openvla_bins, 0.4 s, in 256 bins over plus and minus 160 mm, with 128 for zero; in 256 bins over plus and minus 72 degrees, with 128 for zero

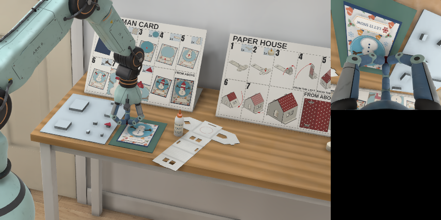R -130 44 1865, -6 86 51, -88 -29 39, 8, tips 0 -12 132, 11 6 132, -10 6 132. Base. Camera 1014, 5 -86 -50

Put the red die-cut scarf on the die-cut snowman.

163 137 129 128 125 127 0 128 128 128 128 128 128 128 128 128 128 128 128
